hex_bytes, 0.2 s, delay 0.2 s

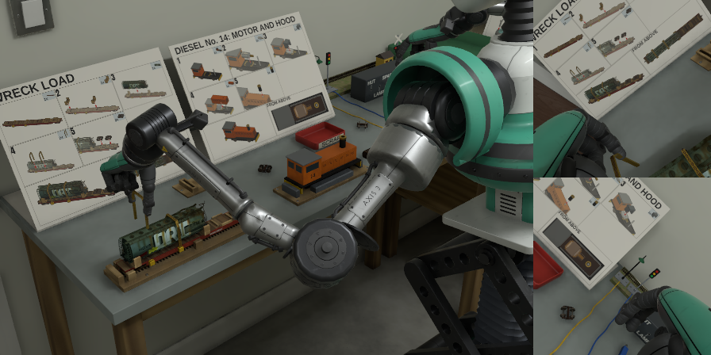R 360 622 1620, -10 99 8, -79 -13 60, 60, tips 15 9 124, 24 84 126, 6 85 125, -10 40 66, -21 39 60. L -247 642 1047, -1 100 1, 64 1 -77, 24, tips 15 -19 124, 14 -72 125, 6 -45 63, -10 -43 56, -22 -42 51. Base. Camera 786, -1 50 87, 100 2 0

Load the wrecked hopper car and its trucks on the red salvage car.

8008008008008008005F7800800800800800800800800800800800800800800800800800841800800800E84800800800800800800800800800800800800800800800800800800
